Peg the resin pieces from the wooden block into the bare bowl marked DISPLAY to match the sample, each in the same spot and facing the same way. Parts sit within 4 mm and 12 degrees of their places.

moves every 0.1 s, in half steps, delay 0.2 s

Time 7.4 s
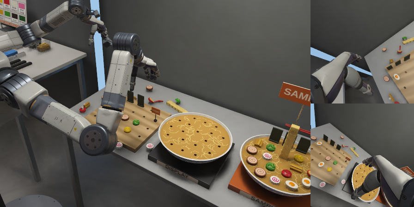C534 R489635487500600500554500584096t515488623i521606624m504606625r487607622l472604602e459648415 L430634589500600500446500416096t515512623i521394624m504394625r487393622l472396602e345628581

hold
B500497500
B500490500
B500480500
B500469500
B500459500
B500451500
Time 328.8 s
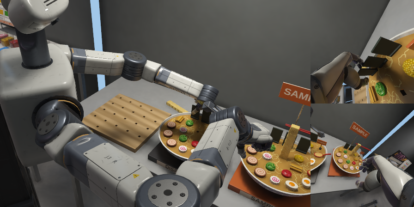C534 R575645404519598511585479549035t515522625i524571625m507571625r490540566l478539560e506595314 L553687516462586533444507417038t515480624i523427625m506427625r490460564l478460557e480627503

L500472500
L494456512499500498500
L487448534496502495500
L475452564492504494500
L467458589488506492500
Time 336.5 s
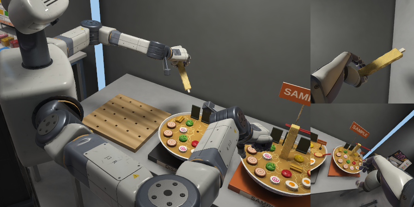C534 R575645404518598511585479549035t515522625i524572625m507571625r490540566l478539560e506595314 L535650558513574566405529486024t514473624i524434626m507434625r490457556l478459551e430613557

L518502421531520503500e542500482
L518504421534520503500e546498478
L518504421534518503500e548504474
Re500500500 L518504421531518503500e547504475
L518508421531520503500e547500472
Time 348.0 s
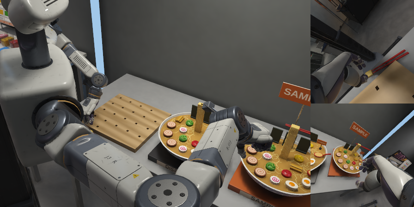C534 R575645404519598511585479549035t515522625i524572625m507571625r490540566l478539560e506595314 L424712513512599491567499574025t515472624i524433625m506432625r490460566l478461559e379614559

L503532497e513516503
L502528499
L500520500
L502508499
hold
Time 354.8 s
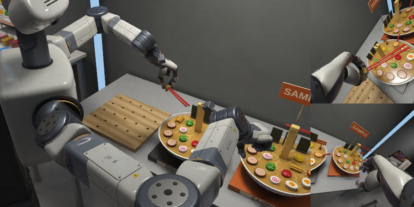C534 R575645404519598510585479549035t515522625i524572625m507571625r490540566l478539560e506595314 L518645498500600499414499448015t515468624i524438626m506437625r490458556l478458551e443596550

L607506483500462500500e590502417
L605508484500462500500
L594514485502466499500
L561526489502478499500
L527536496
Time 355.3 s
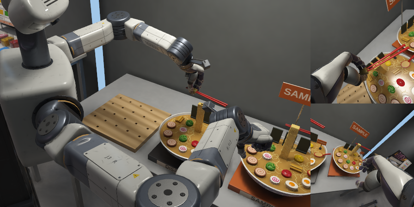C534 R575645404519598510585479549035t515522625i524571625m507571625r490540566l478539560e506595314 L542646494499600499435499424015t515468624i524438626m506437625r490458556l478458551e467595529

L507526502
hold
L498500501499498498500
hold
L502500499500500500500
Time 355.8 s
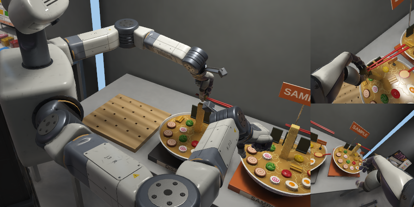C534 R575645404519598511585479549035t515522625i524571625m507571625r490540566l478539560e506595314 L553652492500600500445500416015t515468624i524438626m506437625r490458556l478458551e473599521

L500502500
L498504501
L498506501
L500508500499500498500
L499508498
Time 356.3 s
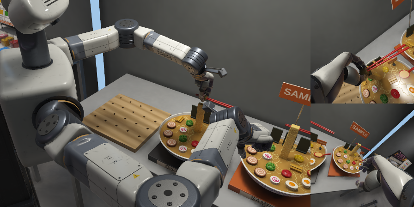C534 R575645404518598511585479549035t515522625i524571625m507571625r490540566l478539560e506595314 L553652492500600499446500416015t515468624i524438626m506437625r490458556l478458551e473600521

L499508498
L500508500t503478492i498514495m500511496r500499500
L500508500500498500500
L500506500
L500506500
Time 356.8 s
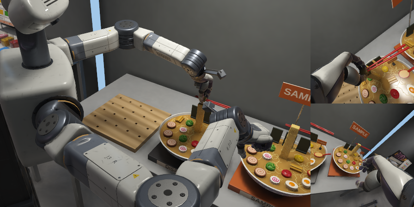C534 R575645404519598511585479549035t515522625i524571625m507571625r490540566l478539560e506595314 L553654492501600499446499416015t515468624i524438626m506437625r490458556l478458551e473601522

L500506500
L500506500
L500506500
L500508500
L500508500
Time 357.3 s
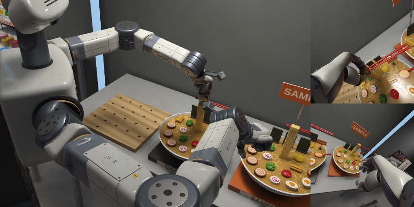C534 R575645404519598511585479549035t515522625i524572625m507571625r490540566l478539560e506595314 L553656492501600499447499415015t515468624i524438626m507437625r490457556l478458551e473602522

L499508498
L499510498e498500501
L500510500e498500501
L500508500e498500501
hold
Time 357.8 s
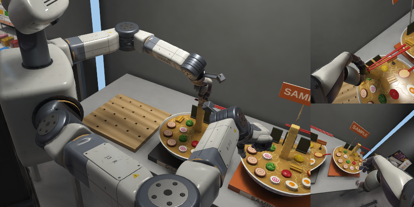C534 R575645404519598511585479549035t515522625i524572625m507571625r490540566l478539560e506595314 L553658492501600499447499415015t515468624i524438626m507437625r490457556l478458551e473603522

hold
hold
Lt501489497i499507498m499506498
Lt499500500i500501500m500501500
Lt500502500i500498500m500498500
Lt500503500i500495500m500495500
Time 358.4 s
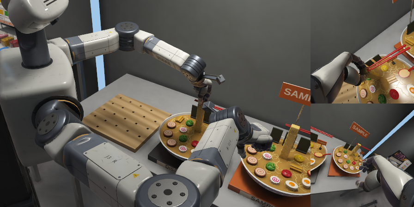C534 R575645404519598511585479549035t515522625i524571625m507571625r490540566l478539560e506594314 L553659492501600499447500415016t515468624i524438626m507437625r490457556l478458551e473603522

Lt501504500i500494500m500494500r500501502l500501501
Lt501504500m500495500r500502504l500500503
Lm500499500r500501503l500501504
Lt500501500r500501506l501503504
Lr500501505l501502505
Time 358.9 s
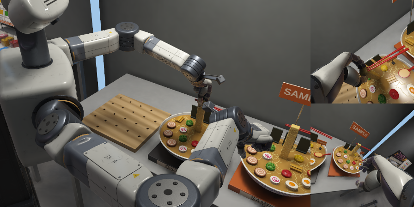C534 R575645404518598511585479549035t515522625i524572625m507571625r490540566l478539560e506594314 L553660492501600499447499415027t515474625i524432626m507431625r490458558l478459552e473603522

Li500501500r500501505
L500490500
L500474500r500500502l500500502
L496460508502502499500
L484454521502506499500
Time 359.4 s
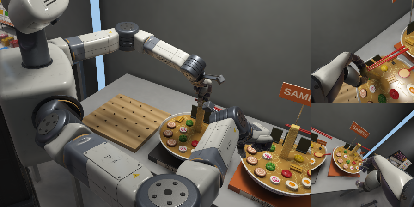C534 R575645404519598511585479549035t515522625i524571625m507571625r490540566l478539560e506594314 L553659492501600499447499415028t515475625i524432626m507432625r490460565l479461558e473603522

L466460543502510496500
L446476570503516495500e434482580
L433488588505520496500e412484592
L429494594505524496500e401494591
L429494594505526493500e389502588
